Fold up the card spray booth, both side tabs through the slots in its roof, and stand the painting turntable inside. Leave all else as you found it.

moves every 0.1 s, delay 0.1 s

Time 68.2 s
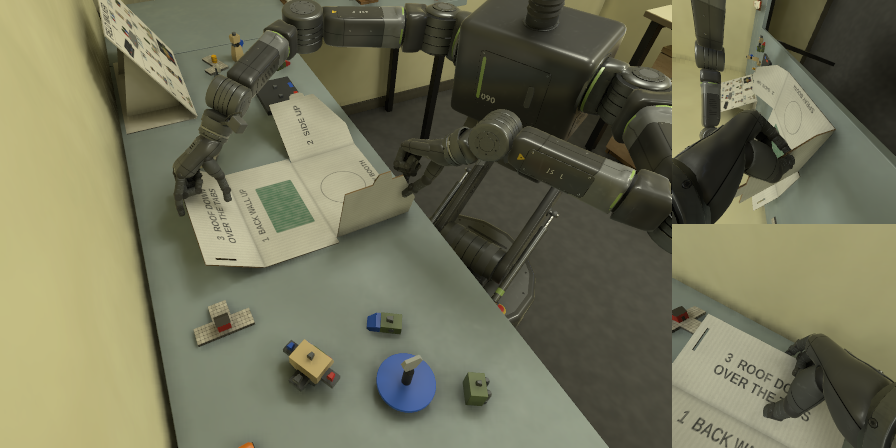C549 R432664407511595470413495451057t515498624i515596625m506544574r490540566l478539560e479615506 L534655409451585478541500409000t516465623i517453623m506455563r490457556l478458551e629616353

R516482507e501488512
R517481506e501490511
R518482506e501492511
R519484507i500496501e501494511
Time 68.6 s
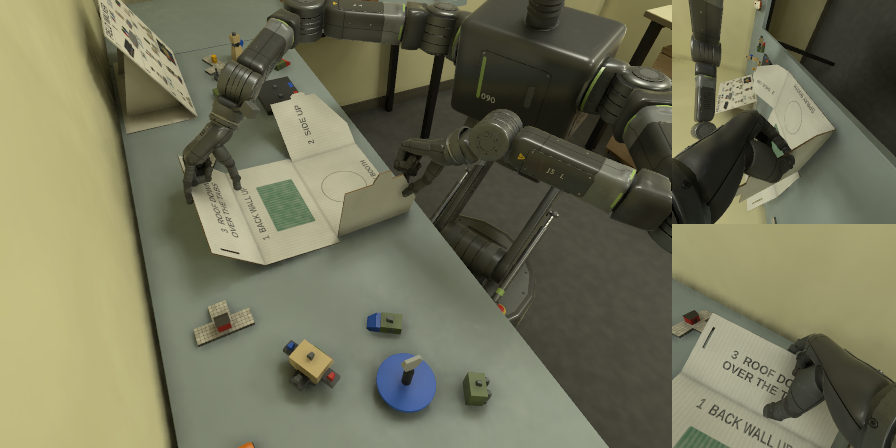C549 R438657409510595470413494452059t515498624i515599625m506544574r490540566l478539560e480611511 L534655409451585478541500409000t516465623i517453623m506455563r490457556l478458551e629616353

R520483508
R520484508i501494501
R521485508
R522484508i501494501
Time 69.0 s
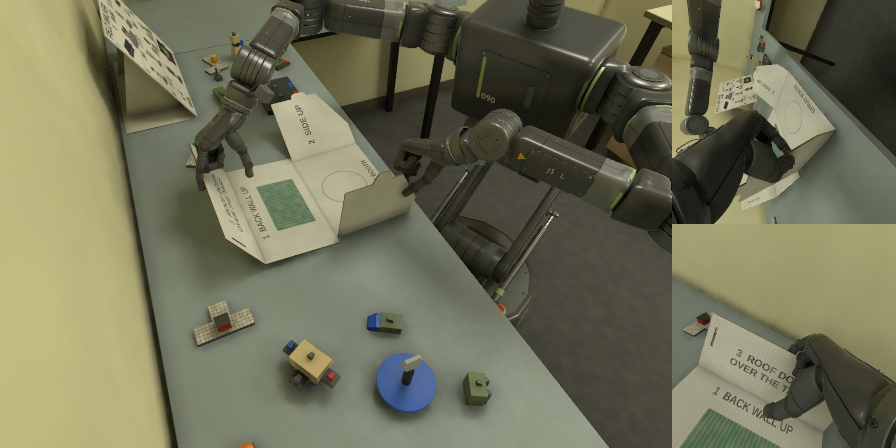C549 R445651413510595470413494452058t515498624i515598625m506544574r490540566l478539560e480609516 L534655409451585478541500409000t516465623i517453623m506455563r490457556l478458551e629616353

R523482509i501494501
R525478510
R528475511
R530472511
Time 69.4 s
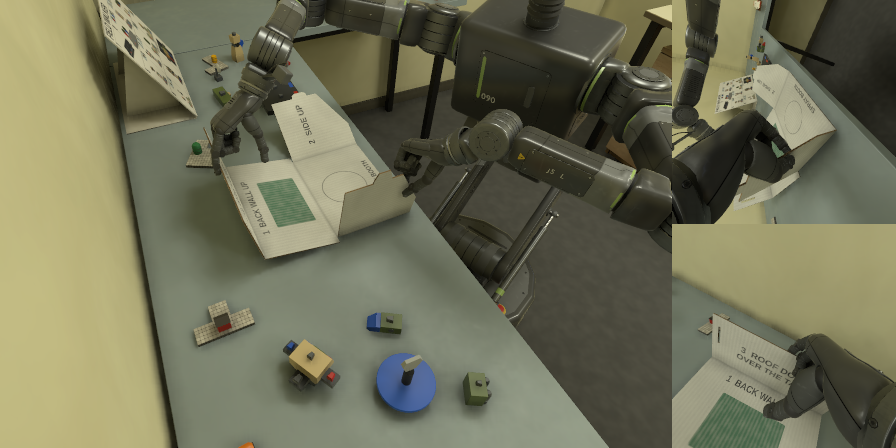C549 R454643417510595470412494452057t515498624i515596625m506544574r490540566l478539560e481606522 L534655409451585478541500409000t516465623i517453623m506455563r490457556l478458551e629616353

R531471512i501495502e504488512
R531473513501498499500
R533474514501497499500
R534477515501496499500
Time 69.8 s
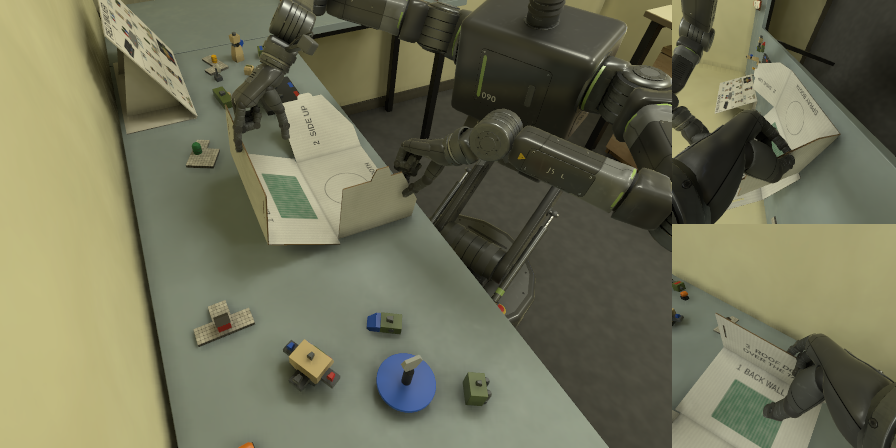C549 R466632422511595471413495450057t515498624i515596626m506544574r490540566l478539560e483603527 L534655409451585478541500409000t516465623i518453623m506455563r490457556l478458551e629616353

R534479515501496499500
R535482516502495499500
R535484517502494499500
R537487518502493499500
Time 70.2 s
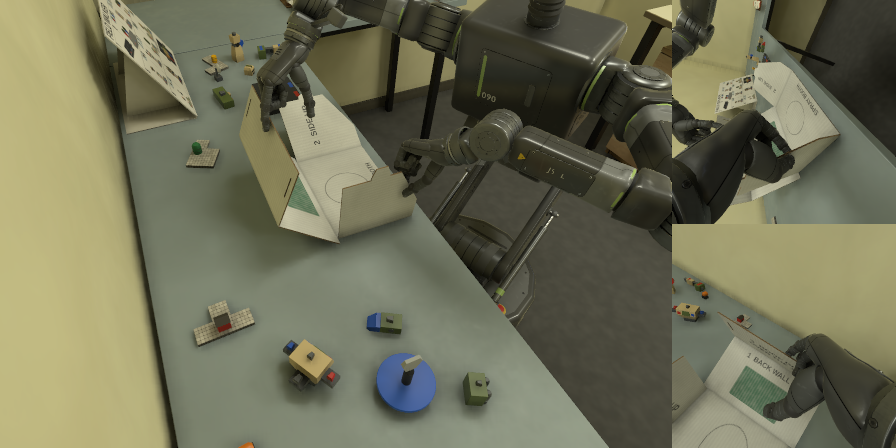C549 R479625429513595473417496445057t515498624i515595626m506544574r490540566l478539560e485601532 L534655409451585478541500409000t516465623i518453623m506455563r490457556l478458551e629616353

R537490518502492498500i502496500e506495513
R537493518502492498500e505498511
R537496519503492498500i501497500e505499512
R534499517503493499500
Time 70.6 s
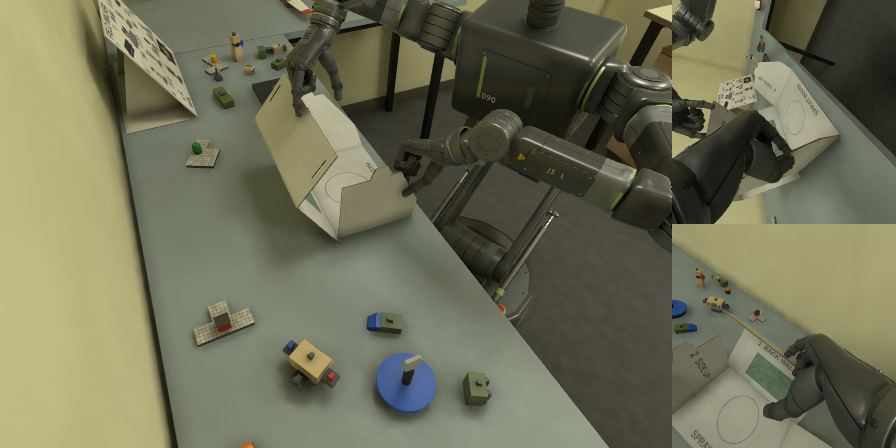C549 R494622437518596477422499437056t515498624i516594626m506544574r490540566l478539560e487601537 L534655409451585478541500409000t515465623i518453623m506455563r490457556l478458551e629616353

R531501515502494499500i500498500
R527502513502495499500
R524503512501496499500i500499500
R521504510501497499500i499499500
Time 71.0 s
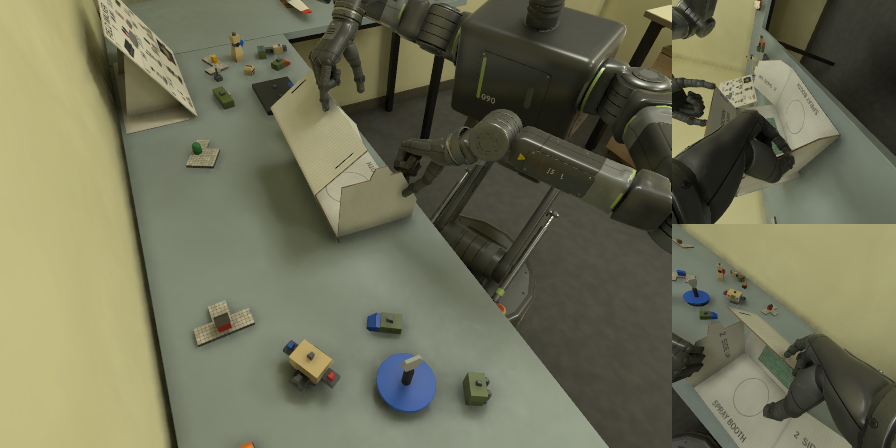C549 R504623443520596480427501431056t515498624i516594625m506544574r490540566l478539560e488601540 L534655409451585478541500409000t515465623i517453623m506455563r490457556l478458551e629616353

R518505508
R514504506i499499500
R510503504
R506502502i499499500 Lt501484494i503515493
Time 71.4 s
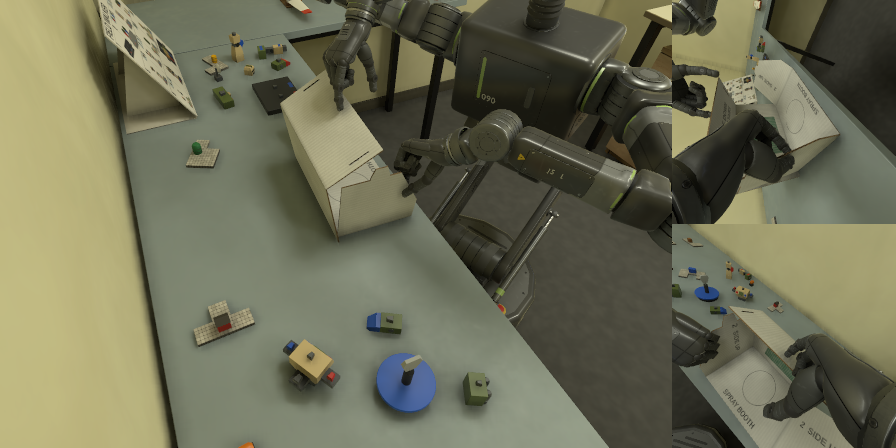C549 R510625445520596481428501430057t515498624i516595625m506544574r490540566l478539560e488602542 L534655409451585478541500409000t515465623i517453623m506455563r490457556l478458551e629616353

hold
Ri499499501
Ri499499501
hold
